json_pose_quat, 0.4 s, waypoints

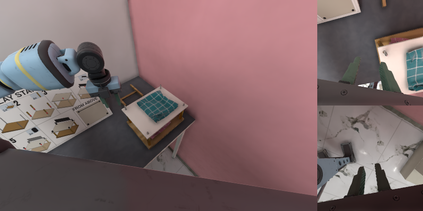R 62 -319 503, 0 0 -100, -1 -100 0, 22. L 442 254 1013, 0 -2 -100, 39 -92 1, 42. Base. Head 8 50. Camera 144 11 1389, 64 9 -77, 14 -99 0
{"right": {"position": [0.062, -0.319, 0.503], "rotation": [0.001, 1.000, -0.007, 0.000], "gripper": 0.022}, "left": {"position": [0.442, 0.254, 1.013], "rotation": [0.008, 0.980, 0.200, -0.002], "gripper": 0.042}, "base": [0.000, 0.000, 0.000], "head": [0.139, 0.872]}

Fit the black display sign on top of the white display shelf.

{"left": {"position": [0.391, 0.352, 1.013], "rotation": [0.006, 0.996, 0.093, -0.001]}, "head": [0.139, 0.870]}
